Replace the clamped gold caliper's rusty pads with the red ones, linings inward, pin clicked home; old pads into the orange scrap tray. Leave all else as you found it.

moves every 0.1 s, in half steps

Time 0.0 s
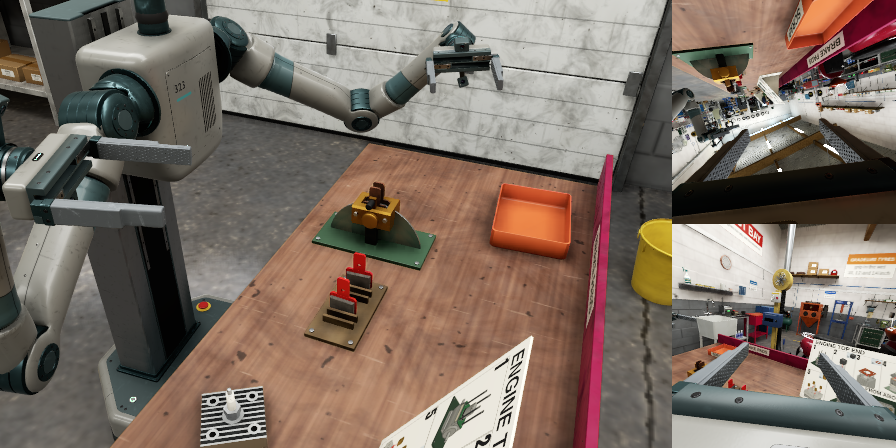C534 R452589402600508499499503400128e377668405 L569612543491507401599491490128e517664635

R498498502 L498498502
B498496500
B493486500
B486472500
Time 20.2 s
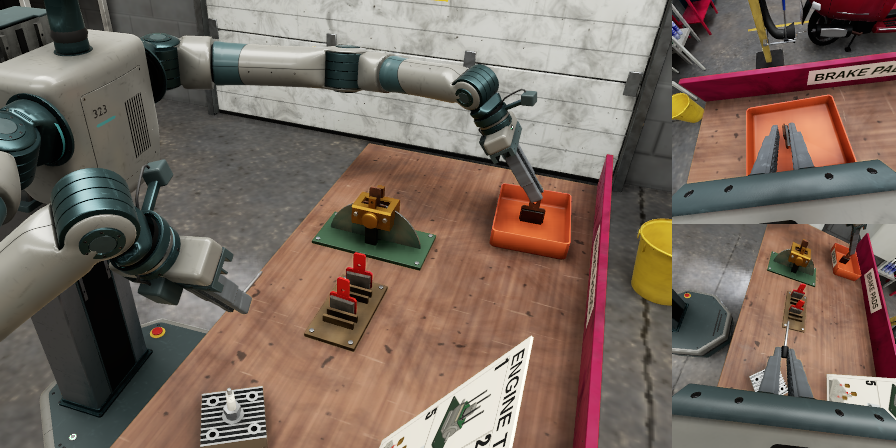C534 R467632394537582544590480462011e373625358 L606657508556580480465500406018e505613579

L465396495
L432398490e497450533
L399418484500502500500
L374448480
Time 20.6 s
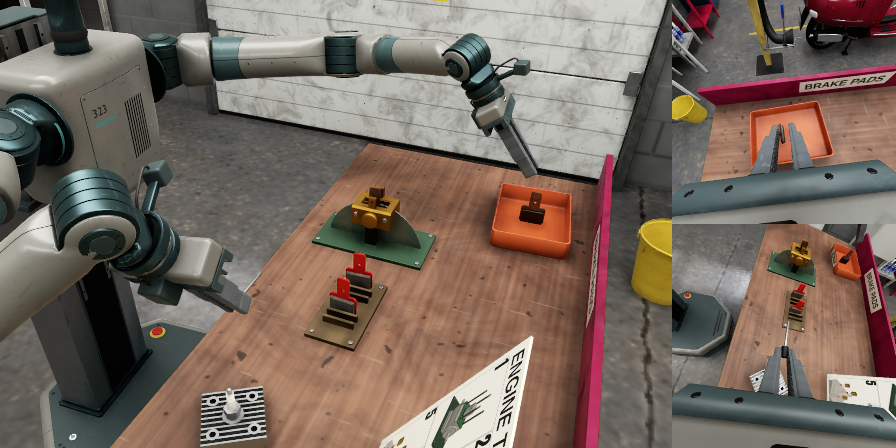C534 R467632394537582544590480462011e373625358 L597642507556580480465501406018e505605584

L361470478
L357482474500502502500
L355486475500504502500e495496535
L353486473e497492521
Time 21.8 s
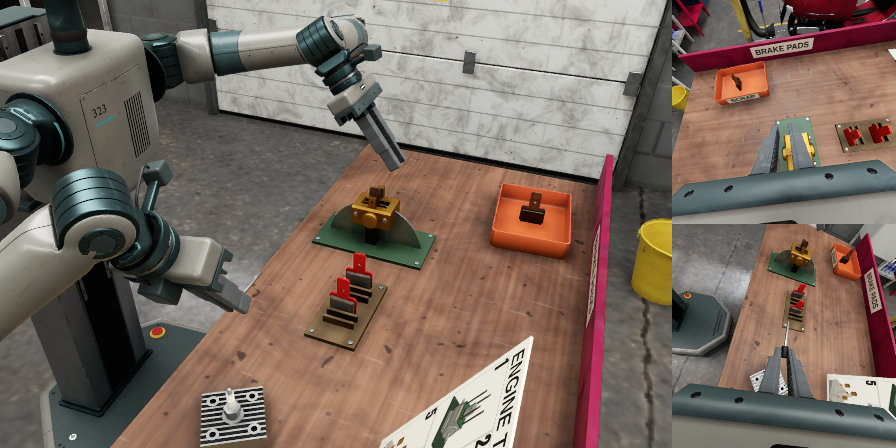C534 R467632394537582544590480462011e373625358 L527632493555580478462501408018e504600589

L411520485500502502500e503500467
L446530492
L471530496
L488522500
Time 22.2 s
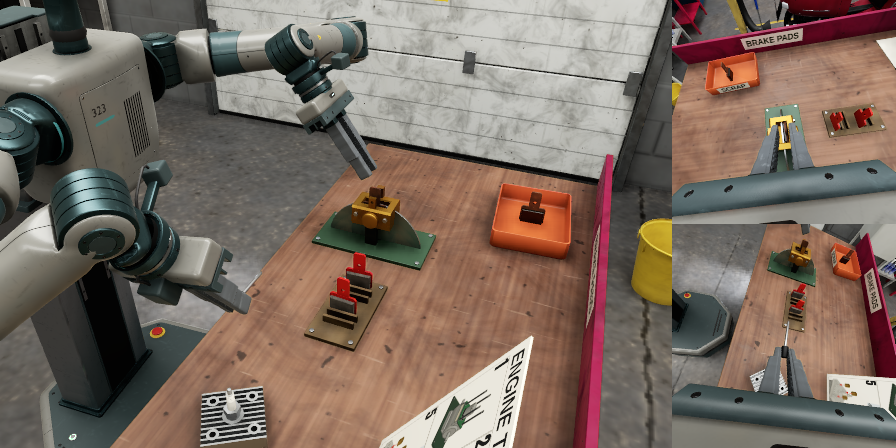C534 R467632394537582544590480462011e373625358 L516636491555581477461501408018e504600585

L494514503
L496508503
hold
hold
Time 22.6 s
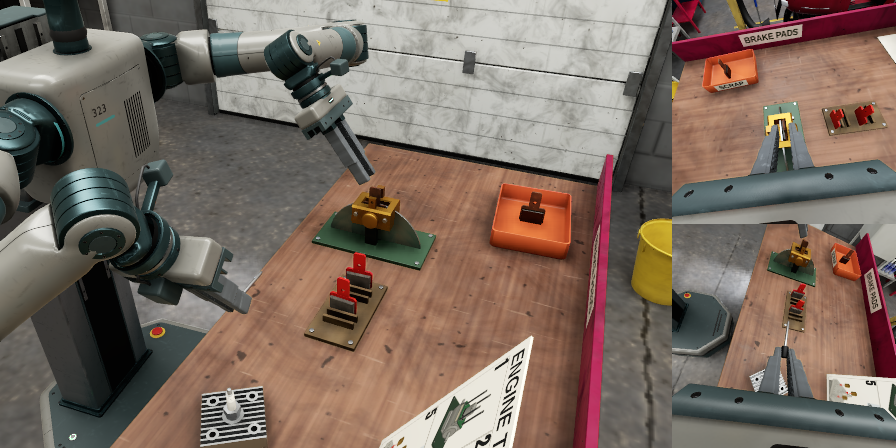C534 R467632394537582544590480462011e373625358 L515638491554581477461500408018e504601585

hold
L506510499
L514520496
L519528493
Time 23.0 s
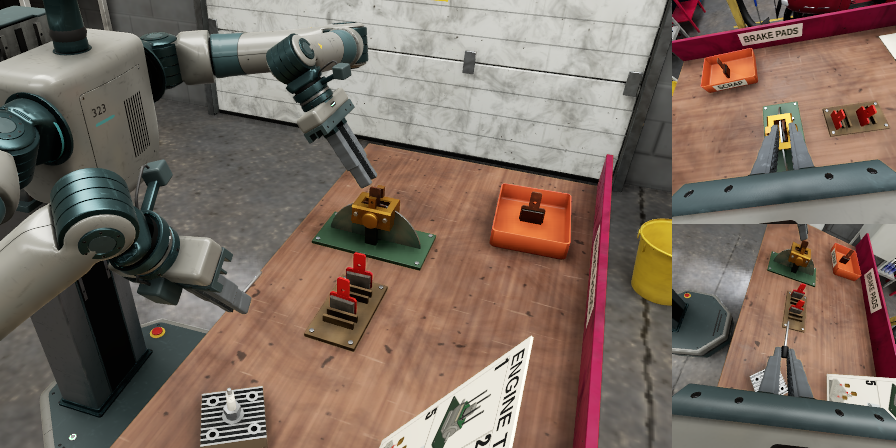C534 R467632394537582544590480462011e373625358 L517640490554581477461500408018e504602585

L520528495
L516520496
L510514499
hold
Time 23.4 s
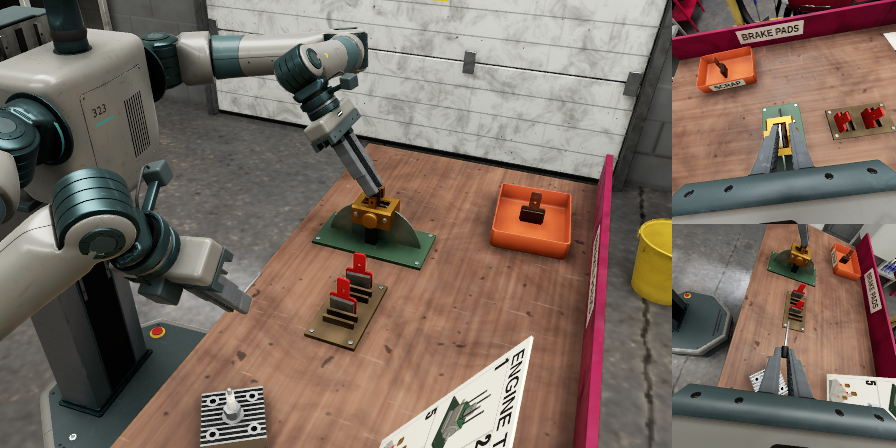C534 R467632394537582544590480462011e373625358 L519644489554581477461500408018e504605585

hold
hold
L498498502498500500482
hold
hold
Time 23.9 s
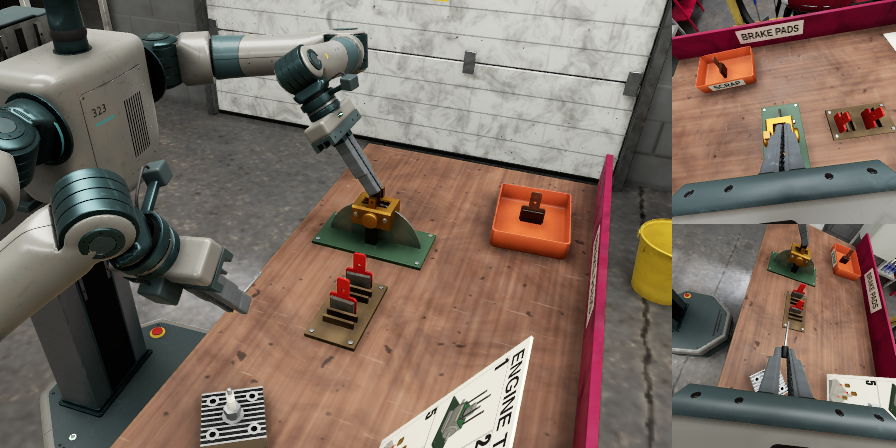C534 R467632394537582544590480462011e373625358 L519644489554581477461500408003e504606585

hold
L498496502
L498480502
L498458502
L498432502
L496410503
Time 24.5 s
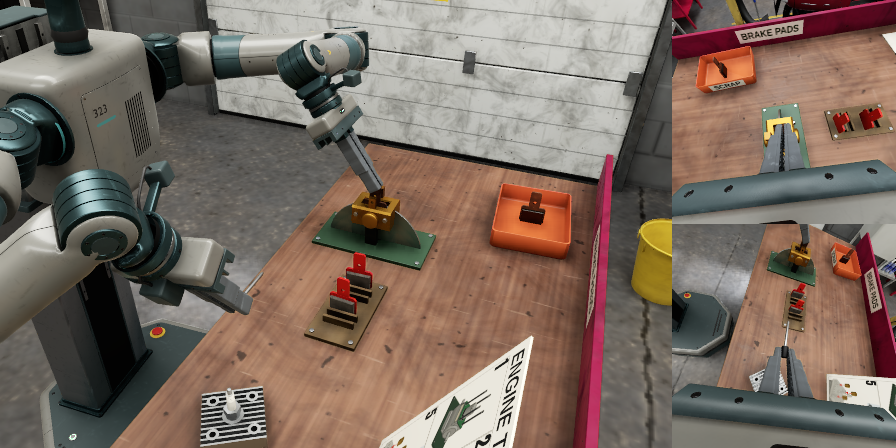C534 R468632394537582544590480462011e373625358 L520641489553582477461500408003e504604585

L496412503
L493418505e495452497
L493450505e498472498
L499474504e498484498
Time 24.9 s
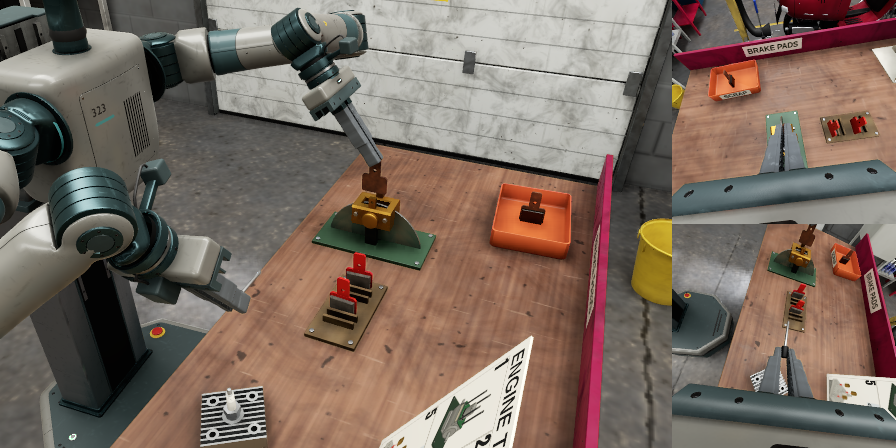C534 R467632394537582544590479462011e373625358 L519627489554581477461500408003e504596584

L500490502e500496498
hold
hold
hold
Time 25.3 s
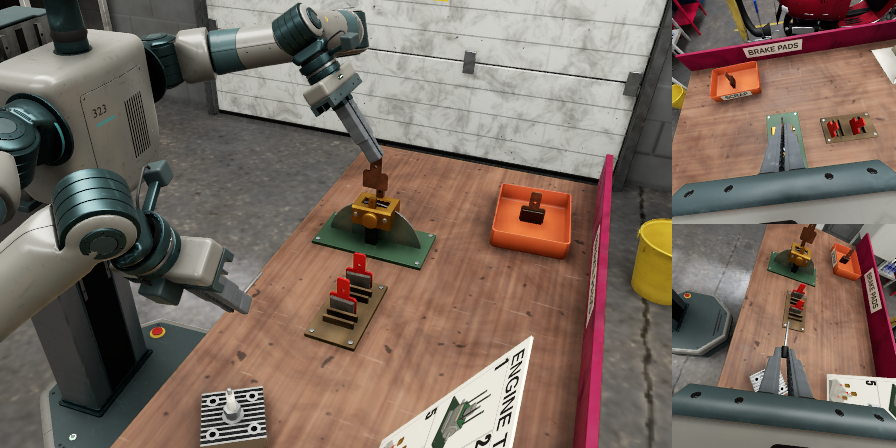C534 R467632394537582544590480462011e373625358 L519626489554581477461500408003e504595584

hold
hold
L519502505
L544506508
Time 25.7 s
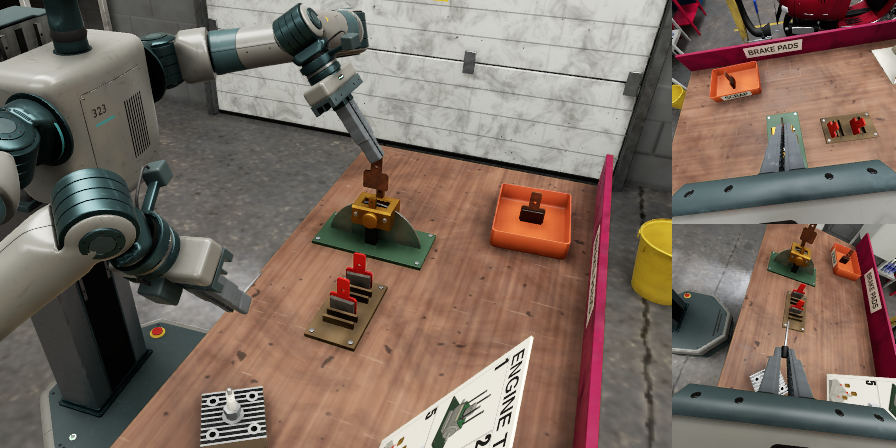C534 R467632394537582544590480462011e373625358 L520627489554581477461500408003e504595584

L583512512
L611516514500498498500e501526522
L632520515500496498500e501526522
L640520516e501522510
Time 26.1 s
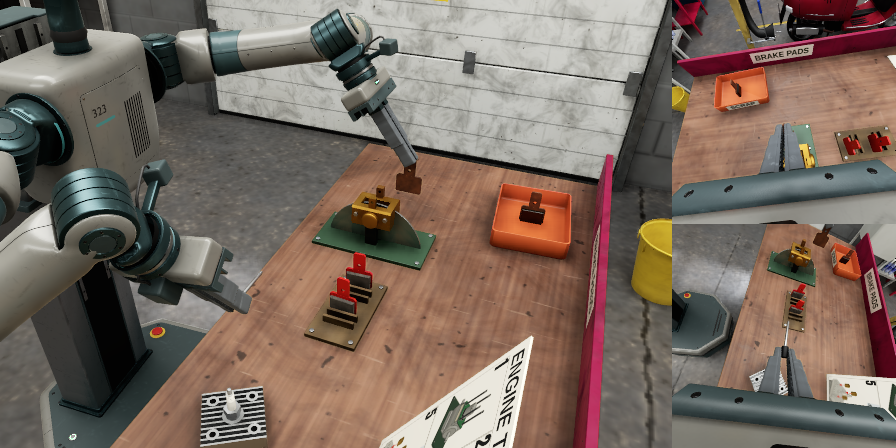C534 R467632394537582544590480462011e373625358 L538630491554581478462500408003e504598588

L644520516500496498500e502524502
L644518518e502520498
L644520518498496498500e502518488
L644520518e503518477
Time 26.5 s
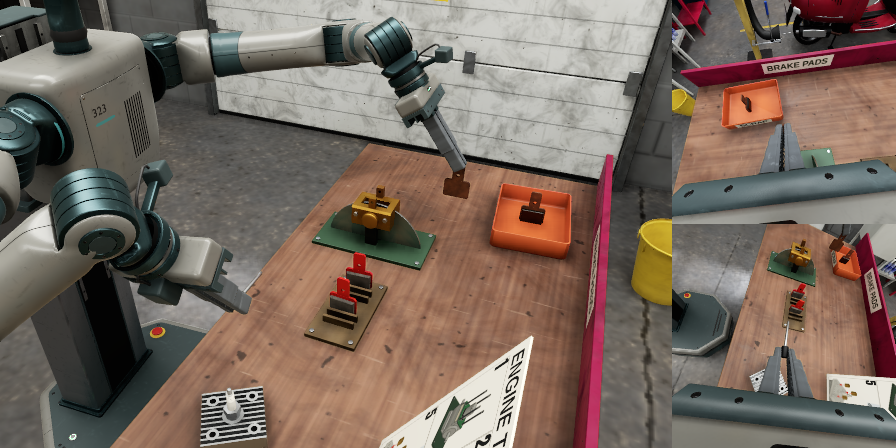C534 R467632394537582543590480462011e373625358 L562634493554581478463500407003e504601588

L644520518500496498500e503518463
L642520516e503512451
L642524516499496496500e503510439
L636532515e504514427
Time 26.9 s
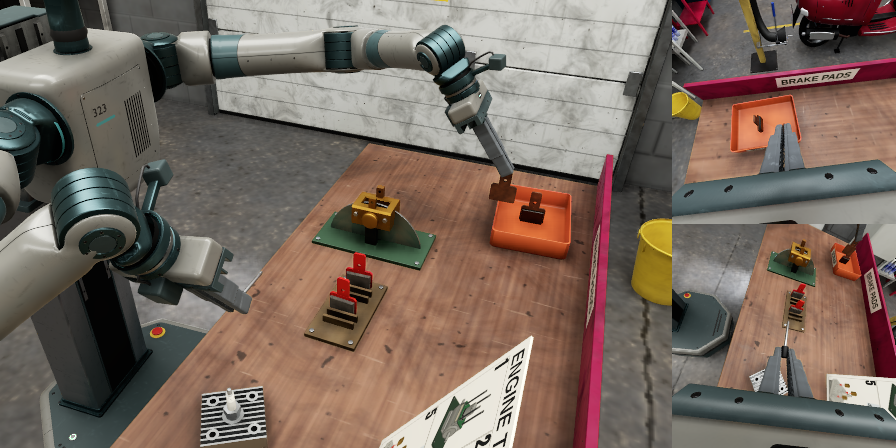C534 R467632394537582544590480462011e373625358 L583637495554581479465500406003e505603581

L617556515499496496500e500522433
L591580511
L554590508500498498500
L525584504
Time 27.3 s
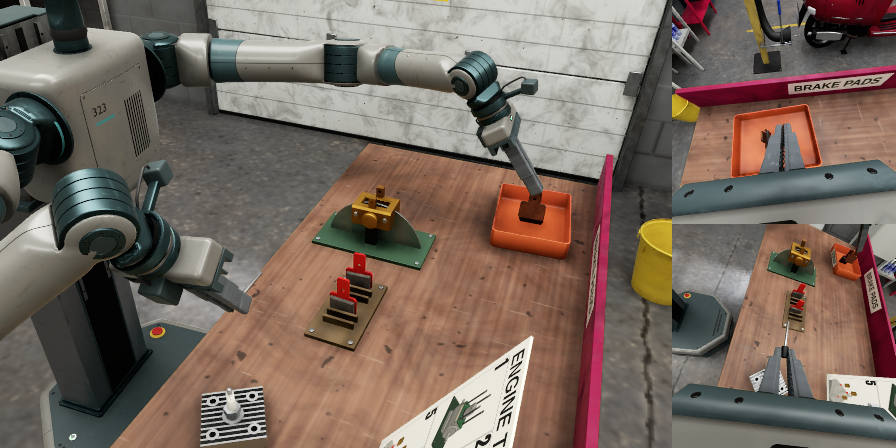C534 R467632394537582544590480462011e373624358 L601651497555581480466500406003e505608572

L507562503
L498542502
L498522502
L498512502
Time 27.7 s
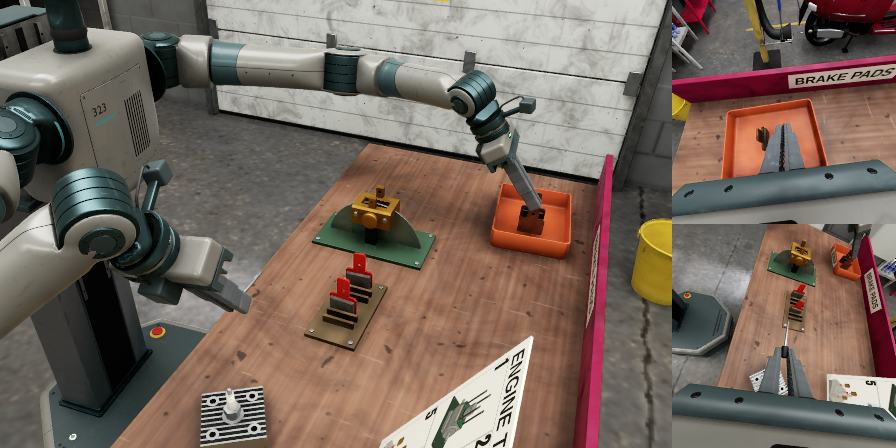C534 R467632394537582544590480462011e373624358 L602658497556581480466500406003e505613572

hold
hold
hold
hold
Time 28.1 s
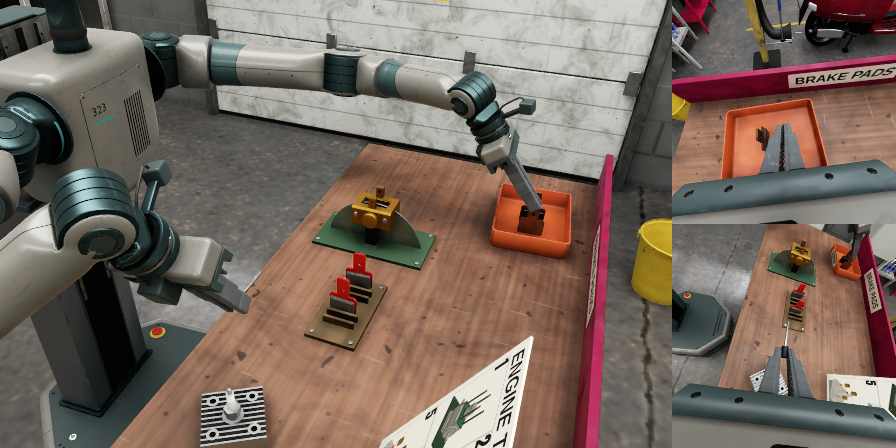C534 R467632394537582544590480462011e373624358 L602658497556581480466500406003e505613571

hold
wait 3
L496490503
hold
hold
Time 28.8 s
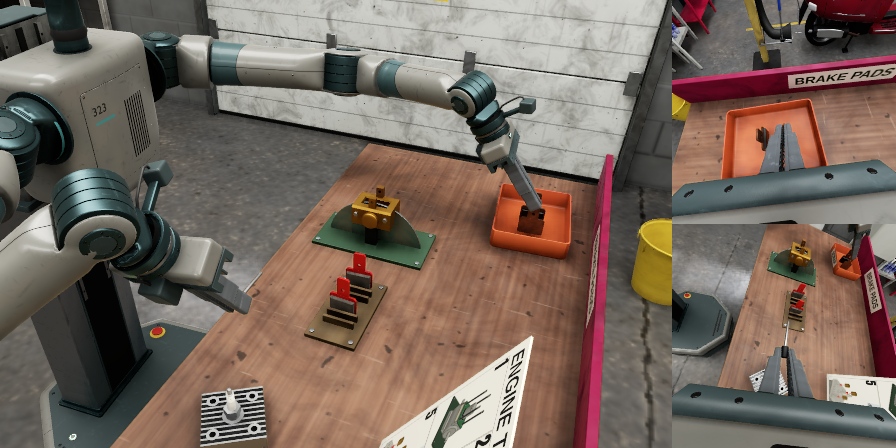C534 R467632394537582544590480462011e373625358 L602658497555581480466500406003e505613571

L497492505
hold
hold
hold
hold
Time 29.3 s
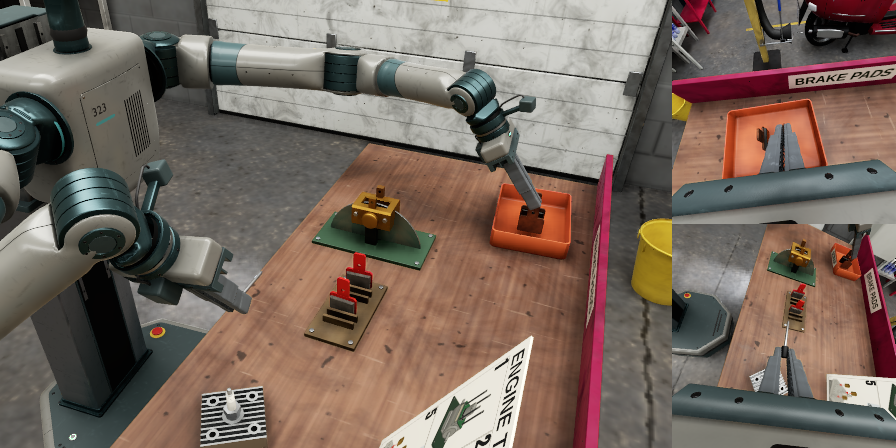C534 R467632394537582544590480462011e373624358 L601657497555581480466500406003e505613572

L500506502500500500515
hold
hold
hold
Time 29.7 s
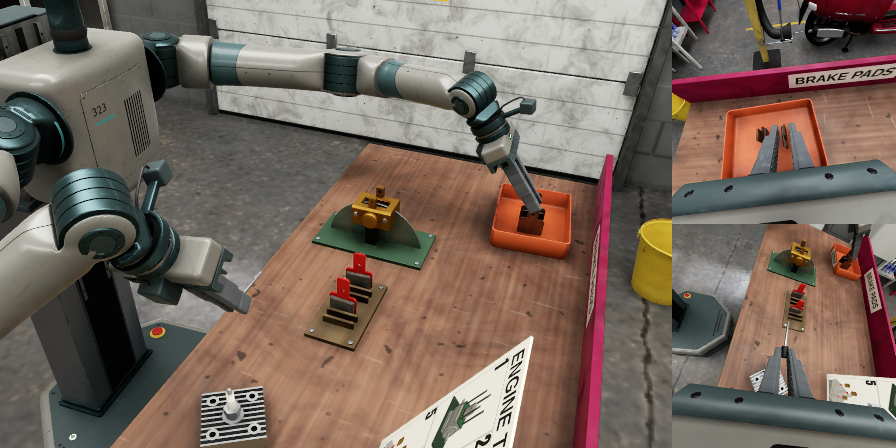C534 R467632394537582544590480462011e373624358 L602658497555581480466500406018e505613571

L498492502
L498478502
L492450499
L479418493
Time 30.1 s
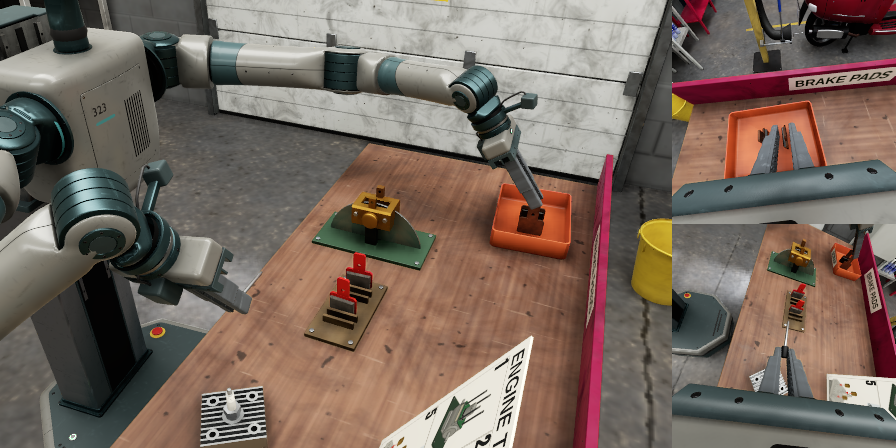C534 R467632394537582544590480462011e373624358 L602655497555581480466500406018e505612571

L455404482
L423416469500500498500
L395446457e499478522
L375474449
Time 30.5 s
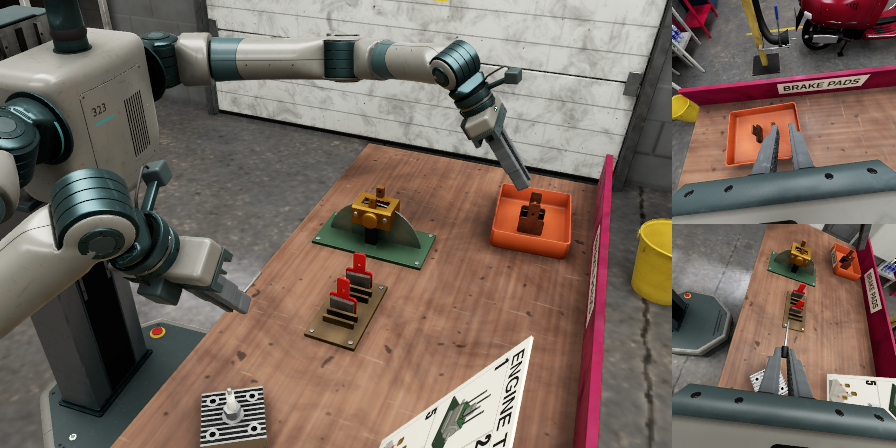C534 R467632394537582544590480462011e373624358 L589641491557580480466500406018e505606574

L369492446
L365500445500500500500
L364502443
L362502443498500500500e499502480
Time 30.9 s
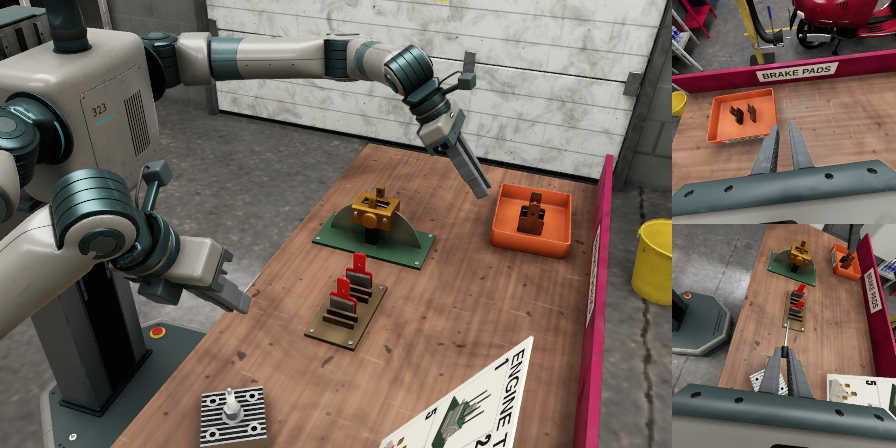C534 R467632394537582544590480462011e373625358 L570641483557580480466500406018e505606575

L362502443
L362500443
L362500441500500500500
L362500441
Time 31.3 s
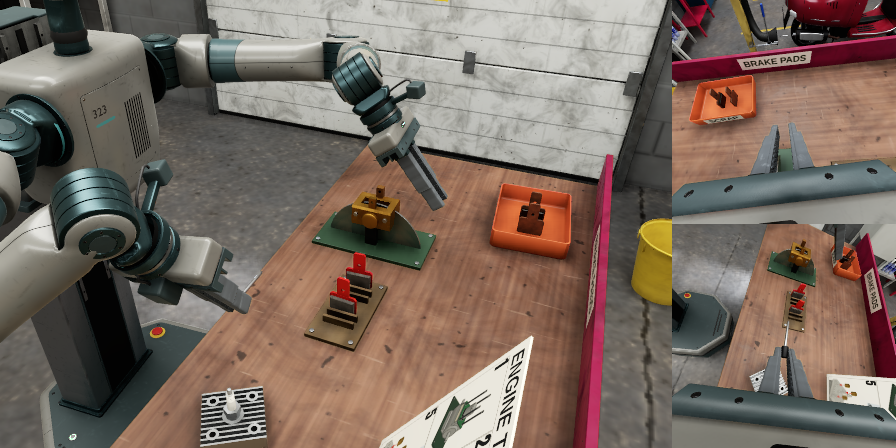C534 R467632394537582544590480462011e373625358 L545641472558579479467500406018e505606570

L362502443
L362502443500500500500e489492423
Re504496501 L365502445
L367504445
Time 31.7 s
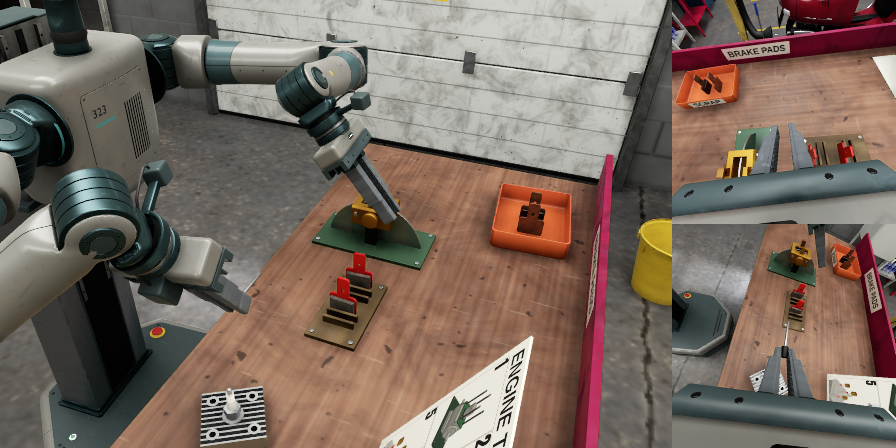C534 R467632394537582544590480462011e373625358 L523641462558579480467500406018e503605559

L380514451500500500500e480480420
L405536461e485492440
L438546477e488500457
L466544489
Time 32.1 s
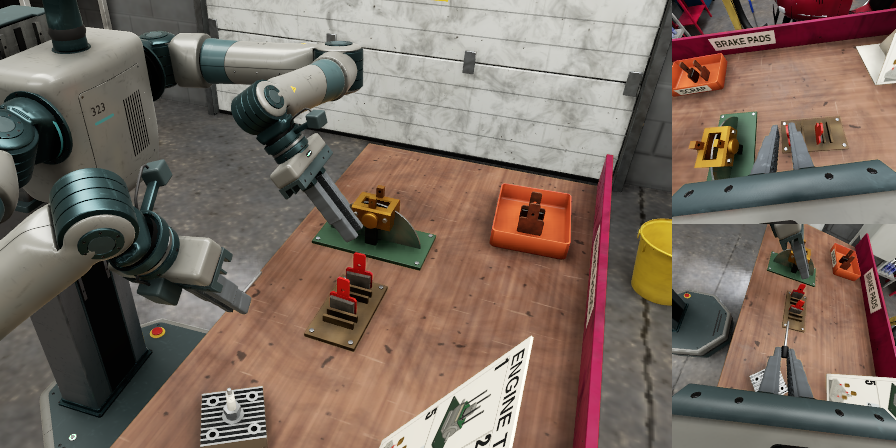C534 R467632394537582544590480462011e373624358 L508647455559578480467500406018e500602548

L486534498
L494520501
L496512503
hold
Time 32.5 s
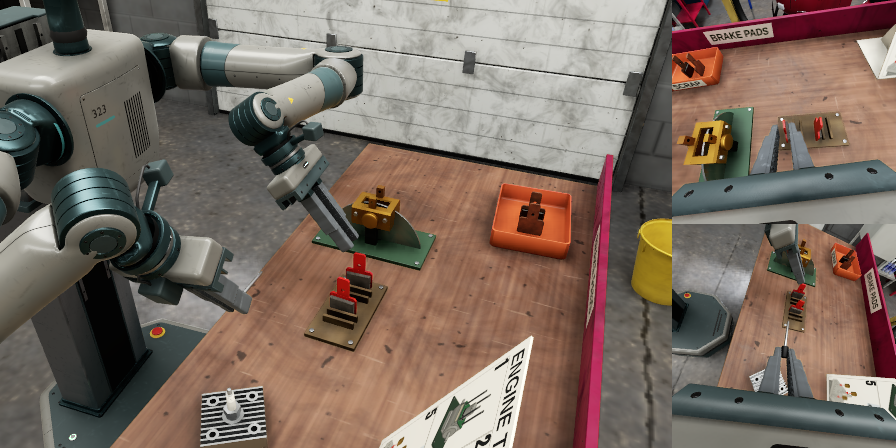C534 R467632394537582544590480462011e374625358 L507651455558579480467500406018e500605547

hold
L500498502
hold
hold
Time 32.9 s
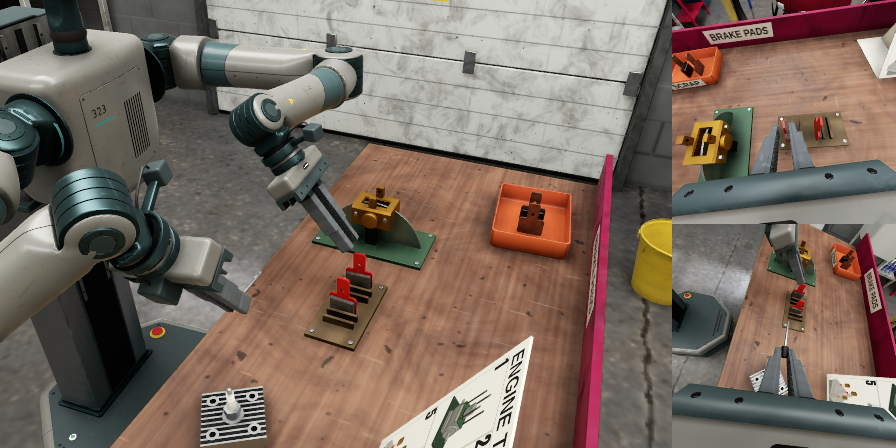C534 R467632394537582544590480462011e373625358 L507651455558579480467500406018e500605547

L506508499
L514518498
L520528495
L522526497
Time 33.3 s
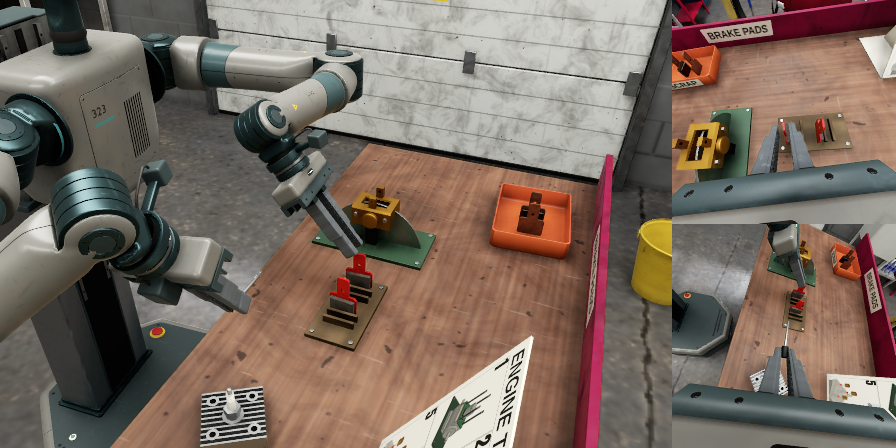C534 R467632394537582544590480462011e373625358 L509654454558579480467500406018e500607547

L516520498
L510512499
hold
hold
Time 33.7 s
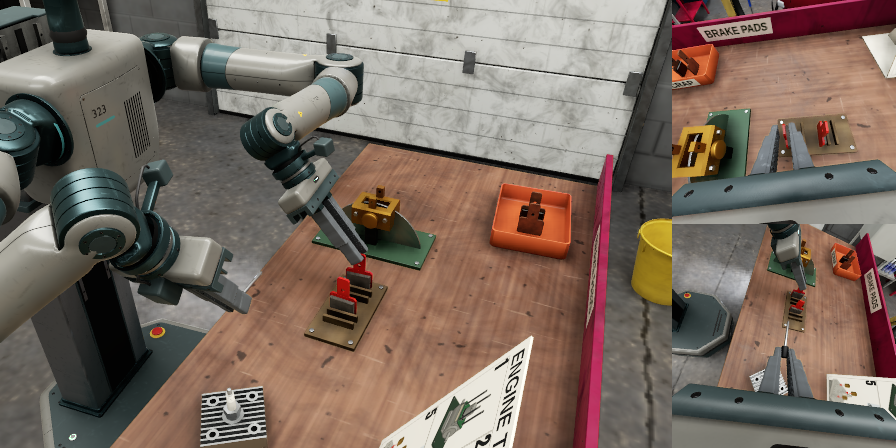C534 R467632394537582544590480462011e373625358 L511657454558579480467500406018e500609547

hold
L498498502498500500482
hold
hold
hold
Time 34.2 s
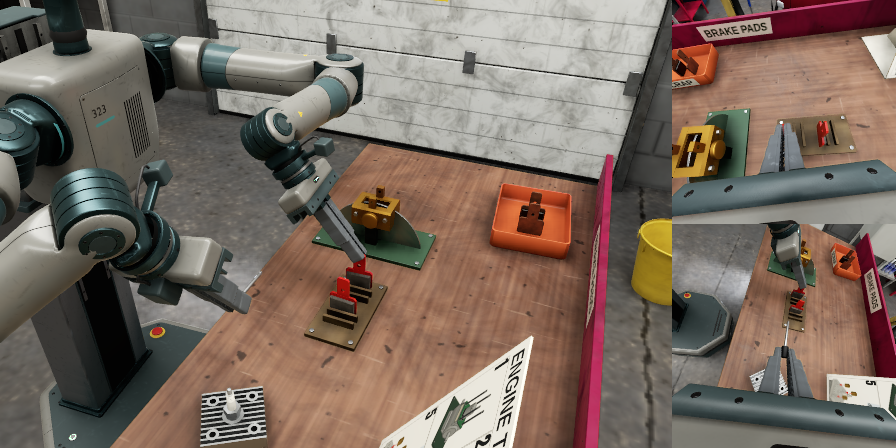C534 R467632394537582544590480462011e373625358 L511657454558579479467499406003e501609547

L500496502
L500480502
L498462502
L498450502
L497452505
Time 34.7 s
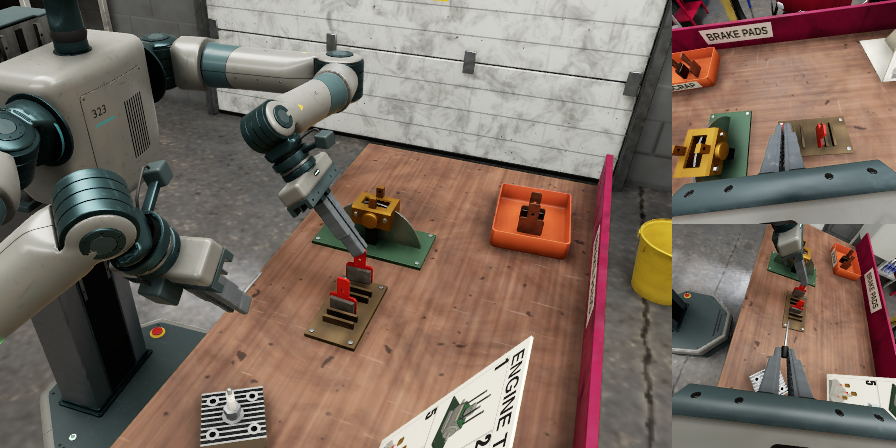C534 R467632394537582544590480462011e373625358 L511653453558579479467499406003e500607547

L499464504
L499476504
L500486502
L498494502500500498500
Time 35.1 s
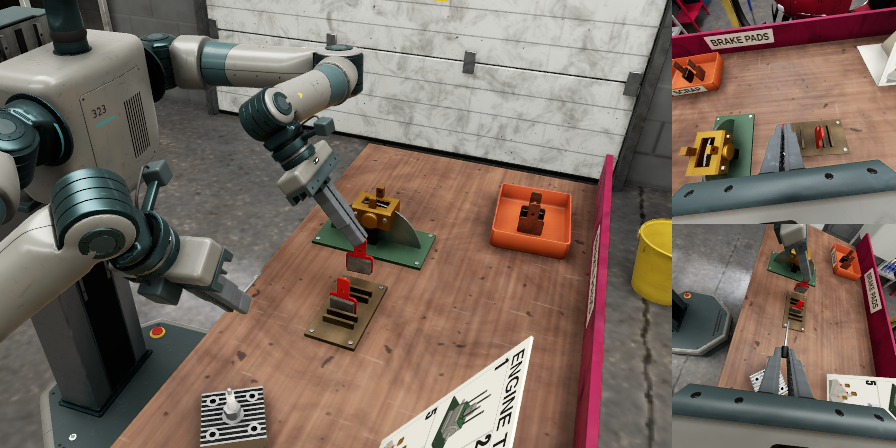C534 R467632394537582544590480462011e373625358 L511648454558579479467500406003e500604547

L498496502
hold
hold
L498476502e497480494
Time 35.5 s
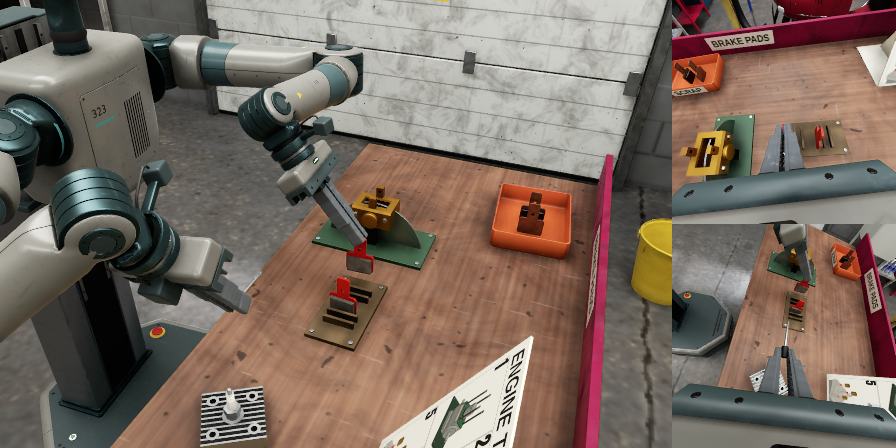C534 R467632394537582544590480462011e373625358 L511648454559578479467500406003e500604547

L499452504
L502414516
L505390532
L515386562500502500500e505420560
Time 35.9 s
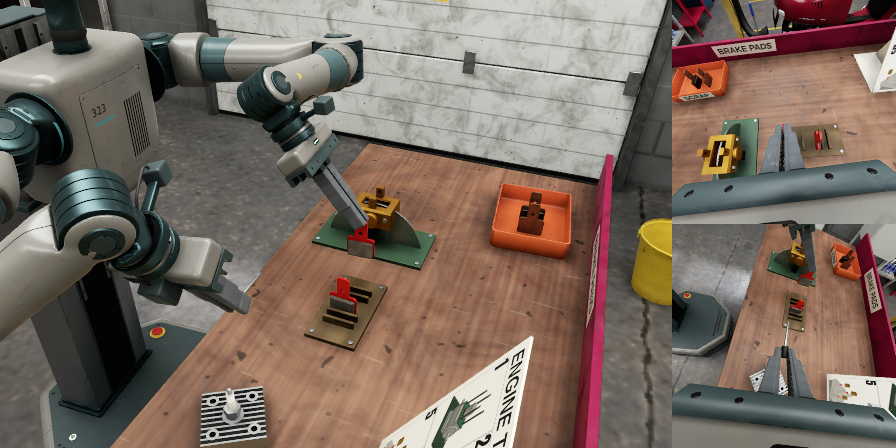C534 R467632394537582544590480462011e373625358 L511637455558578479467500406003e500597548

L521400592500504500500e508416596
L529428617500506500500e512438626
L531454633500508500500e512472640
L532472637500508500500e509494644
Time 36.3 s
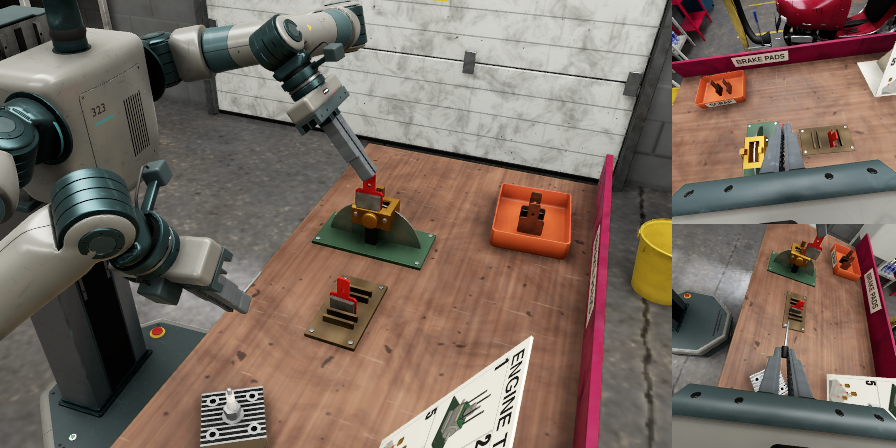C534 R467632395537582544590480462011e373625358 L516624472558578477464500407003e502586567

L531484631500506500500
L526498609500504500500
L518516584500504500500
L511538551
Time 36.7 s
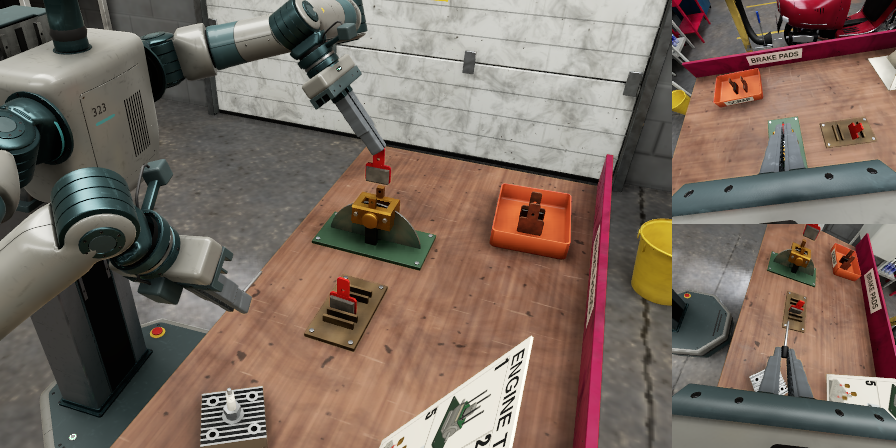C534 R467632395537582544590480462011e373625358 L520623491557578475460499408003e502588588

L506550527
L502546512
L499536504
L498522502
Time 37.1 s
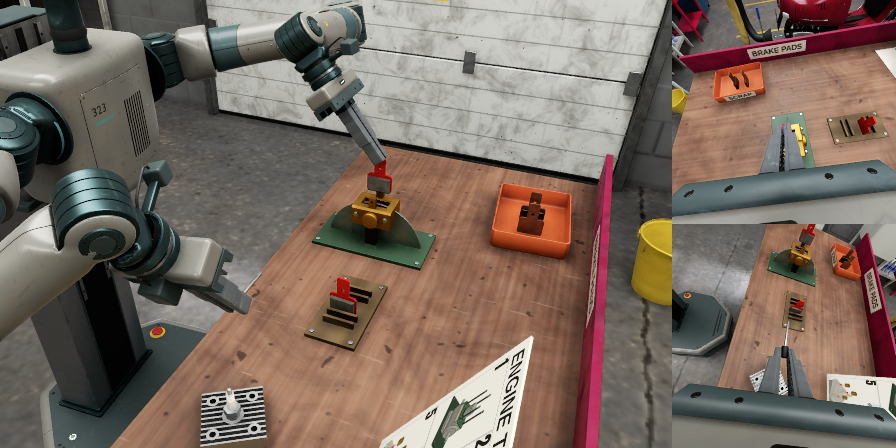C534 R467632394537582544590480462011e373625358 L521631494557578475460500408003e503594592

L498512502
hold
hold
hold
